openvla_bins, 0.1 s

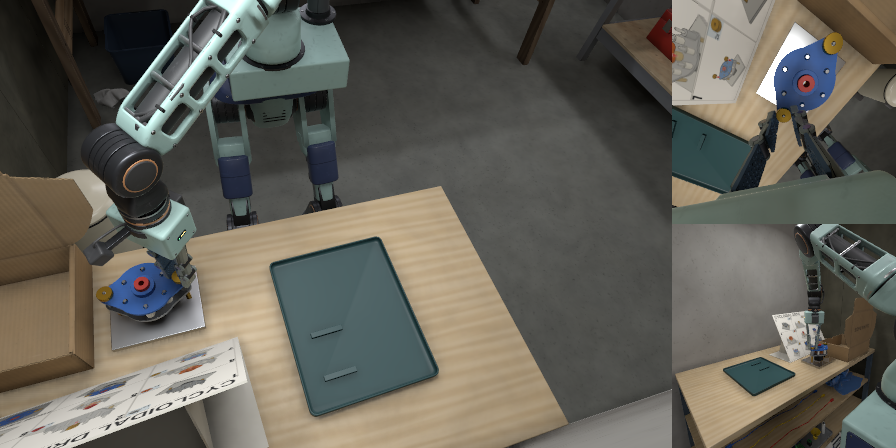R -266 80 751, -7 55 83, -90 -39 18, 23. Base. Camera 806, 8 -55 -83

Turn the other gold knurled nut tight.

127 128 128 128 129 129 62 128 128 128
